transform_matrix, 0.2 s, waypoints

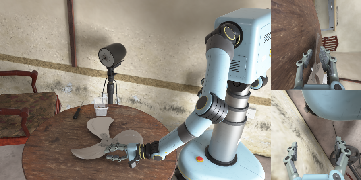R 267 -198 363, 0 0 -100, 0 100 0, 104. L 273 704 569, 82 52 -25, 32 -3 95, 24. Camera -400 1358 1463, 54 -66 -51, -75 -66 5
right matrix: -1.000 -0.003 0.000 0.267 -0.003 1.000 0.002 -0.198 0.000 0.002 -1.000 0.363; gripper: 0.104
left matrix: -0.483 0.317 0.816 0.273 0.854 -0.035 0.519 0.704 0.193 0.948 -0.254 0.569; gripper: 0.024

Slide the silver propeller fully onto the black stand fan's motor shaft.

left matrix: -0.483 0.316 0.816 0.283 0.854 -0.037 0.519 0.710 0.194 0.948 -0.253 0.568
